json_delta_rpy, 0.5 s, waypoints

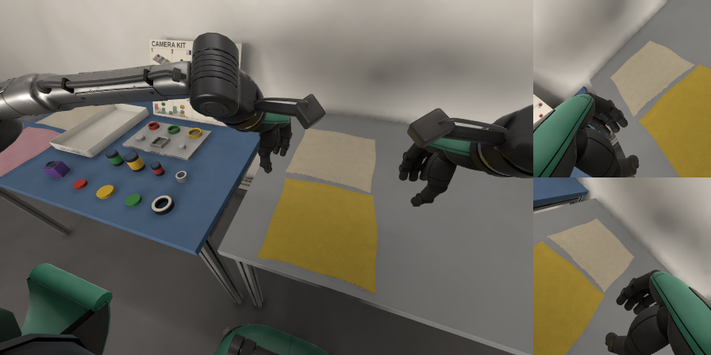R 430 -126 200, 0 0 -100, 99 15 0, 41, tips 15 19 124, 21 75 126, 4 75 125, -13 76 122, -28 77 109. L 433 125 199, 0 0 -100, -99 16 0, 42, tips 15 -19 124, 21 -75 125, 4 -75 125, -13 -76 122, -28 -78 109. Base. Head 19 40. Camera 140 30 480, 63 25 -74, 32 -95 -4

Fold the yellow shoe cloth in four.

{"right": {"position": {"x": 0.3, "y": -1.9, "z": 0.0}, "rotation": {"roll": 0.4, "pitch": -0.2, "yaw": 0.0}, "thumb": {"thumb_x": 0.1, "thumb_y": -0.3, "thumb_z": 0.0}, "index": {"index_x": -0.1, "index_y": -0.3, "index_z": 0.0}, "middle": {"middle_x": 0.1, "middle_y": -0.7, "middle_z": -0.1}, "ring": {"ring_x": 0.0, "ring_y": -0.3, "ring_z": 0.0}, "little": {"little_x": 0.3, "little_y": -0.5, "little_z": 0.0}}, "left": {"position": {"x": 0.0, "y": -1.8, "z": 0.2}, "rotation": {"roll": 0.1, "pitch": 0.0, "yaw": 0.0}, "thumb": {"thumb_x": 0.1, "thumb_y": 0.2, "thumb_z": 0.0}, "index": {"index_x": 0.0, "index_y": -0.1, "index_z": 0.0}, "middle": {"middle_x": 0.0, "middle_y": -0.1, "middle_z": 0.0}, "ring": {"ring_x": 0.0, "ring_y": -0.1, "ring_z": 0.0}, "little": {"little_x": 0.3, "little_y": 0.3, "little_z": 0.0}}, "base": {"forward": -1.6, "left": 8.7, "turn_left": 0.1}}
